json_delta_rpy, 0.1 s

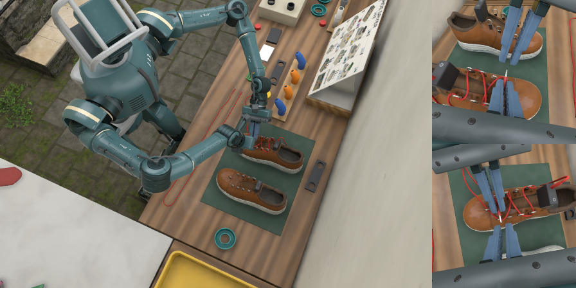R 514 44 126, 27 38 -89, 95 4 30, 8. L 515 95 103, 21 -72 -66, -97 -5 -26, 5. Base. Camera 676 -530 1392, -20 38 -90, 90 43 -2

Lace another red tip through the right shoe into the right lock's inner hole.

{"right": {"position": {"x": 1.2, "y": -1.5, "z": -1.2}, "rotation": {"roll": 3.6, "pitch": -3.0, "yaw": -0.4}, "grip": 0.08}, "left": {"position": {"x": 0.9, "y": 0.2, "z": 1.4}, "rotation": {"roll": 3.2, "pitch": -0.9, "yaw": -0.1}, "grip": 0.00}}
